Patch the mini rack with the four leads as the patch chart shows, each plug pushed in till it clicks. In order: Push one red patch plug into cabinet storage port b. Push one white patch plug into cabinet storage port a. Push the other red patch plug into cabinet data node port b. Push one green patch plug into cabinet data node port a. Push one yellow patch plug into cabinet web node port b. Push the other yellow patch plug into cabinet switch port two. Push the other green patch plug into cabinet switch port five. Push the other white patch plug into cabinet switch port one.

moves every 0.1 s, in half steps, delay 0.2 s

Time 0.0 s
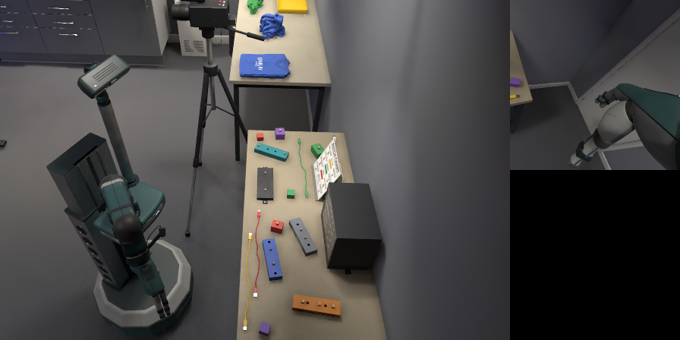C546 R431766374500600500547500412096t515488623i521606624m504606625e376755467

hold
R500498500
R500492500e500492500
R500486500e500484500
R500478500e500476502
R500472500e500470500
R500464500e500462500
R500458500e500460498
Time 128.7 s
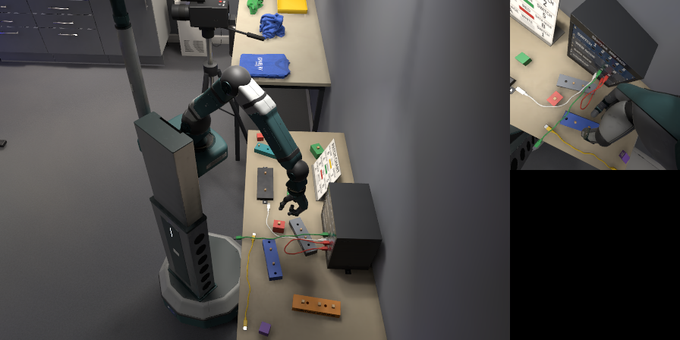C546 R529790470444583504582556489015t515526624i515568625m507543574e479671505

B436495555
B434494557
B432494558
B429495558
B427495559
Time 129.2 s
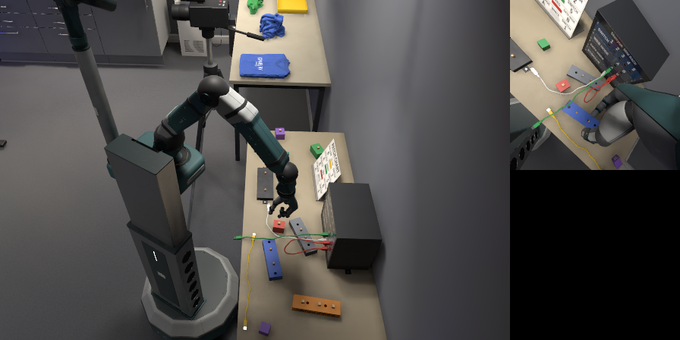C546 R519790466445583491582556508015t515526624i515568625m507543574e462671488

B427494561
B426494563
B425494562
B425494563
B425494564
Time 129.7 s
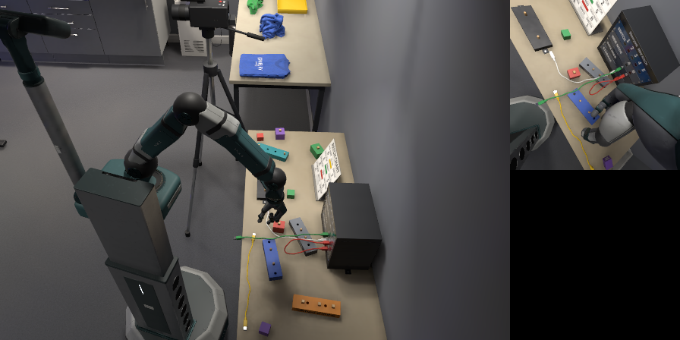C546 R508790456449583477577556530015t515526624i515568625m507543574e448671464

B424495562
B424495561
B426495562
B427495561
B428496558
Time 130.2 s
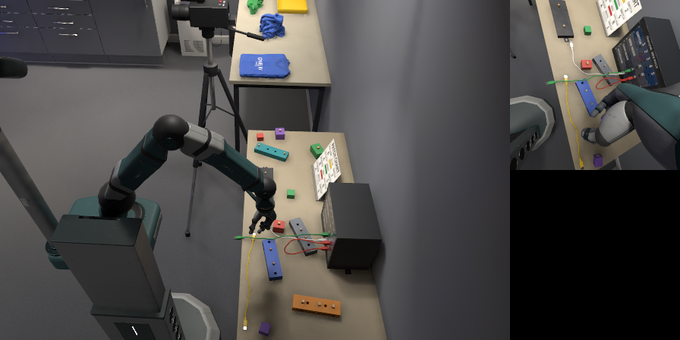C546 R501789445456583466568556547015t515526624i515568625m507543574e440671437

B430496557
B432496556
B434496555
B436497552
B439497549
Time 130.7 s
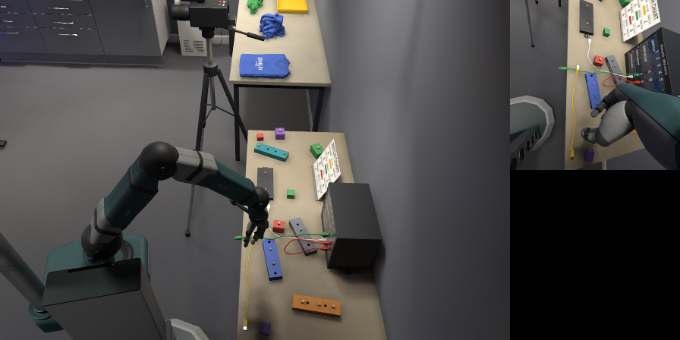C546 R496789432465583456556556562015t515526624i515568625m507543574e439671411

B441498547
B444498546
B448498544
B451498541
B454499537
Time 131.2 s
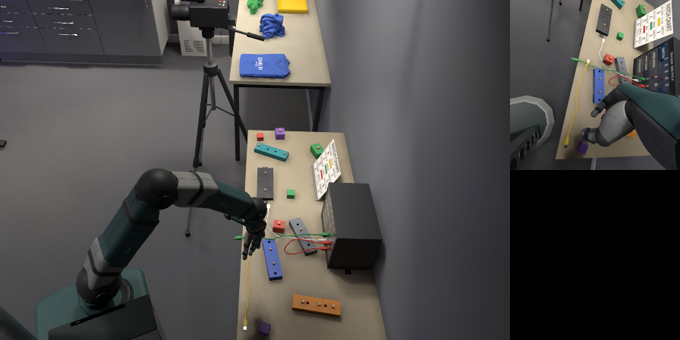C546 R495790420475583450541556572015t515526624i515568625m507543574e443671389

B458499533
B462499532
B467499528
B471500524
R500500500 B475500519
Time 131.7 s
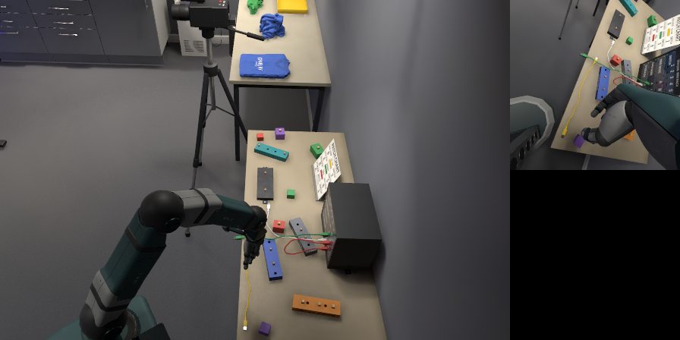C546 R496790413482583447532556577015t515526624i515568625m507543574e448671375

B480500517
R500500500 B484500514
B489500511
B494500507
hold
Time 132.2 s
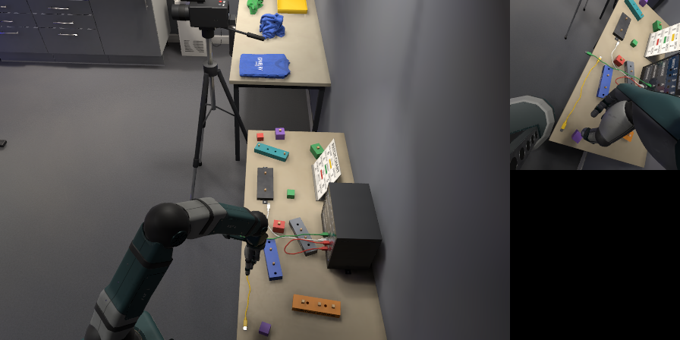C546 R497790408485583446527556578015t515526624i515568625m507543574e452671368

hold
hold
hold
hold
hold
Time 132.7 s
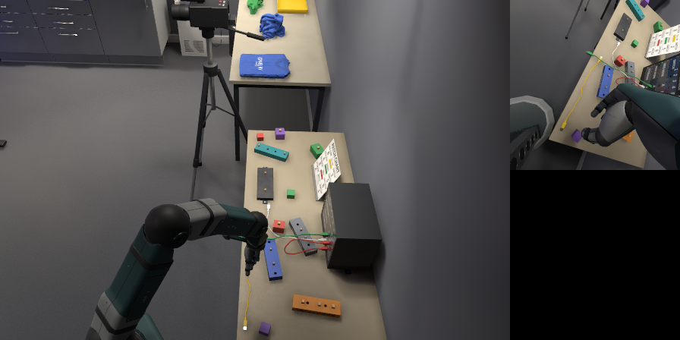C546 R497790409486583446526556579015t515526624i515568625m507543574e452671368

R498508500495486506500
R496518502489472511500
R496526502484460517500
R494530501484452521500
R492532499484448523500
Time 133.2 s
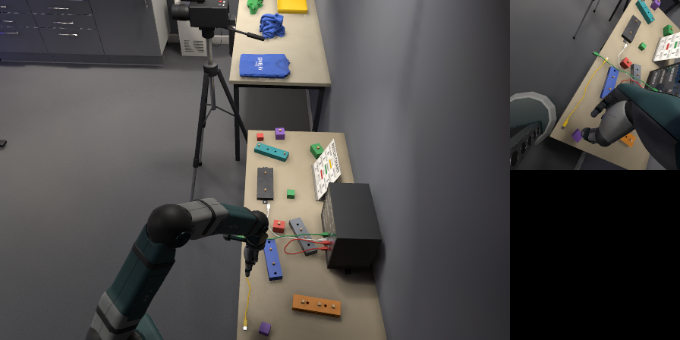C546 R496793409491578438507563577015t515526624i515568625m507543574e455675372

R492532497486448525500
R494532497487450527500
R494534499487450529500
R494534497489450531500
R492534497491450533500
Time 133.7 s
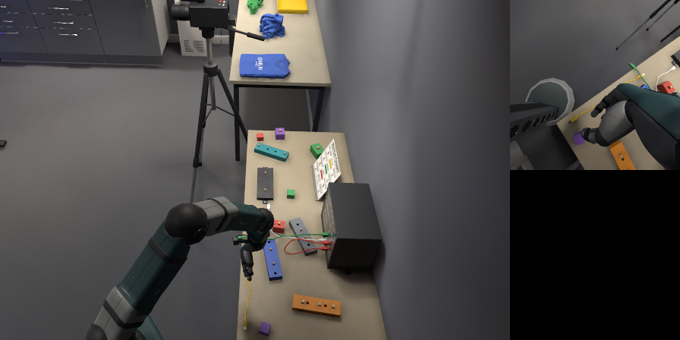C546 R495801408506569427457567560015t515526624i515568625m507543574e461688382

R492534497493452533500
R494534495495454536500
R494536495496456538500
R494538495496456540500
R495542493498458542500
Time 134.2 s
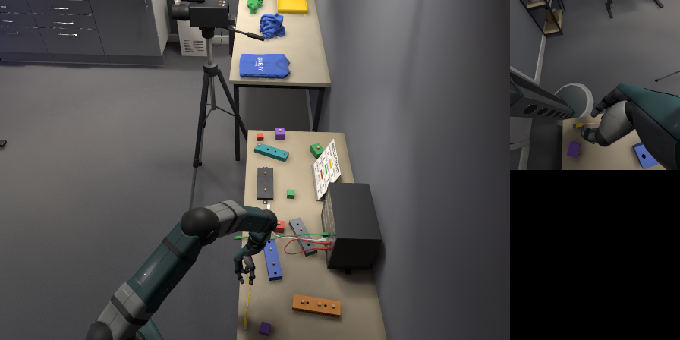C546 R494810407516568428417549528015t515526624i515568625m507543574e466703390

R497548492500462544500
R497562486502466542500
R498578480502474538500
R500582478502484526500
R500576480501494514500
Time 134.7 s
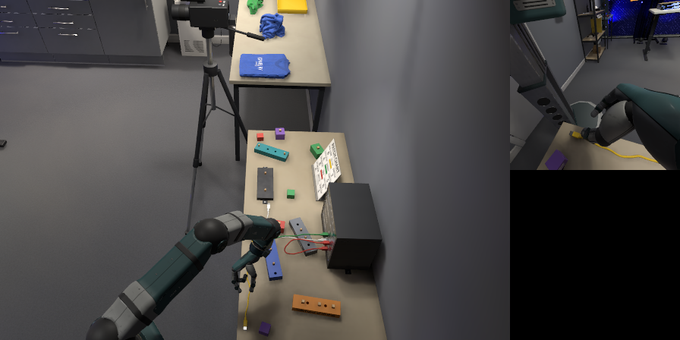C546 R493824404512574434401515499015t515526624i515568625m507543574e471726394

R499558484
R499542488502502500500
R501522494
R500506498500500500500
R500500500
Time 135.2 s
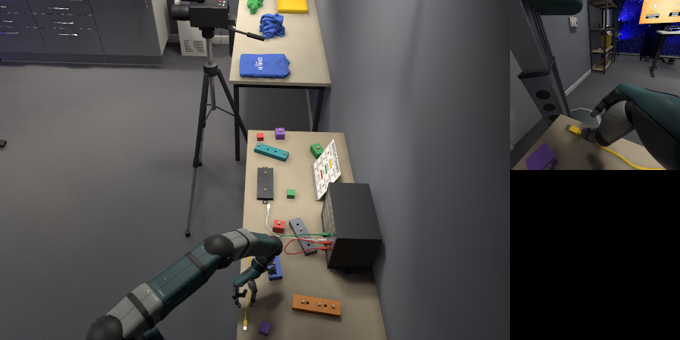C546 R493840400507575434400505495015t515526624i515568625m507543574e473739393

hold
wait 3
R501504492500502500500
R502512482500504500500
R502520474500504500500
R503524472502506500500
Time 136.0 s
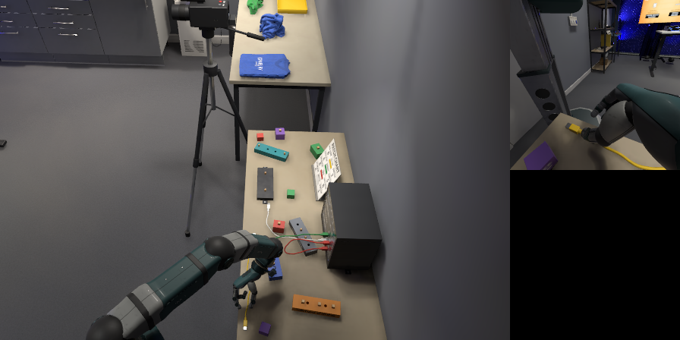C546 R493841398506575434400505497015t515526624i515568625m507543574e474739392

R503528472502506500500
R502530474500506500500
R500526480500504500500
R499522488
R499516494
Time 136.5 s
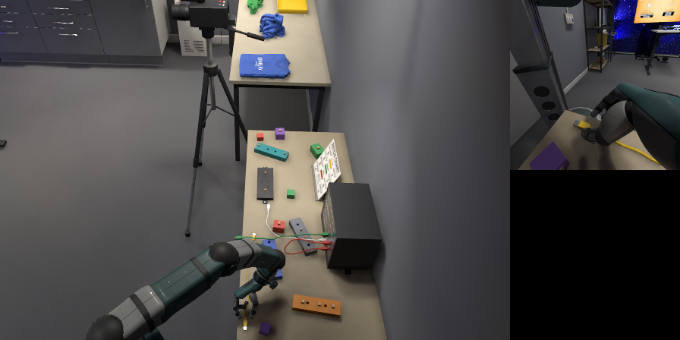C546 R493849391503575434400505502015t515526624i515568625m507543574e477743389

R500512496500502500500
hold
R500502500500500500500
hold
hold
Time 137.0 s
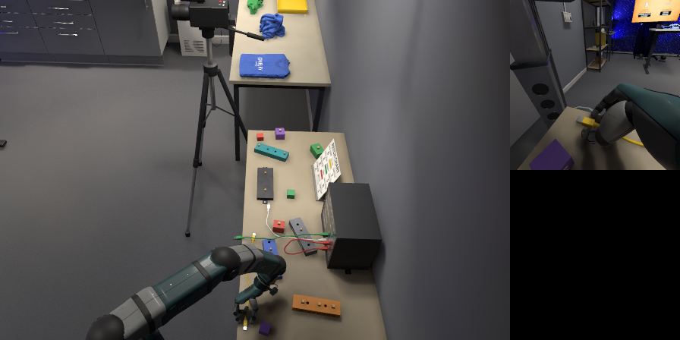C546 R493851390502576435400505502015t515526624i515568625m507543574e478745388

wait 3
Rt500504500i500496500
hold
Ri500496500
Rt500503500i500496500
Rt500503500i500496500
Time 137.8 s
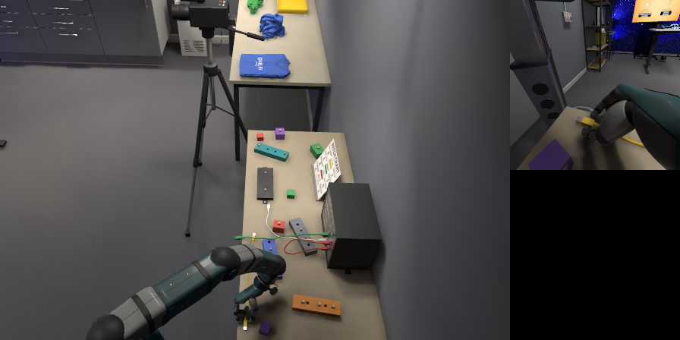C546 R493851390502576435400505502009t515529624i515564625m507543574e478745388

Rt500503500i501496500
Rt500503500i501495500
Rt500503500
Rt500499500i499500500
Rt501511497i502489496m500500499
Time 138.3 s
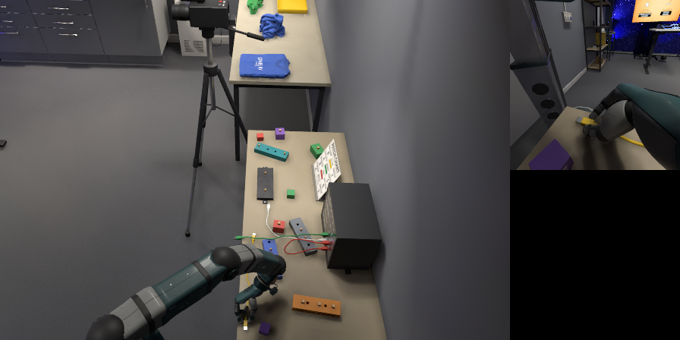C546 R493851390502576435400505502004t516532624i516559626m507543574e478745388

Rt502522491i504478490m500500497
Rt503531486i506471485
R498484502t503529487m500500497
R497458506500500498500m500500497
R499428512499502492500m500500497
